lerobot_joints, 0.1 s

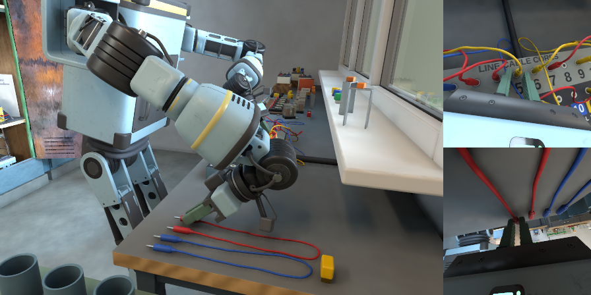R joints 93 47 -118 63 113 -105 13, 362 -439 21, -77 1 -64, -1 -100 1, 11. L joints 93 26 -109 117 27 -66 88, 455 26 57, 60 -26 -76, -39 -92 0, 24. Torso joints 495. Base. Camera 558 -946 347, -25 92 -32, 96 26 2
{"right_j1.pos": 93.2, "right_j2.pos": 46.8, "right_j3.pos": -117.7, "right_j4.pos": 62.8, "right_j5.pos": 112.7, "right_j6.pos": -105.2, "right_j7.pos": 13.2, "right_grip.pos": 10, "left_j1.pos": 92.9, "left_j2.pos": 26.0, "left_j3.pos": -109.4, "left_j4.pos": 116.8, "left_j5.pos": 27.4, "left_j6.pos": -65.8, "left_j7.pos": 87.6, "left_grip.pos": 22, "t1.pos": 494.8, "forward.pos": 0.0, "left.pos": 0.0, "turn_left.pos": 0.0}

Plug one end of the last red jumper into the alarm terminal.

{"right_j1.pos": 100.0, "right_j2.pos": 51.8, "right_j3.pos": -119.0, "right_j4.pos": 73.2, "right_j5.pos": 112.5, "right_j6.pos": -102.7, "right_j7.pos": 17.0, "right_grip.pos": 0, "left_j1.pos": 93.0, "left_j2.pos": 26.1, "left_j3.pos": -109.3, "left_j4.pos": 117.2, "left_j5.pos": 27.3, "left_j6.pos": -66.2, "left_j7.pos": 87.8, "left_grip.pos": 22, "t1.pos": 494.7, "forward.pos": 0.0, "left.pos": 0.0, "turn_left.pos": 0.0}
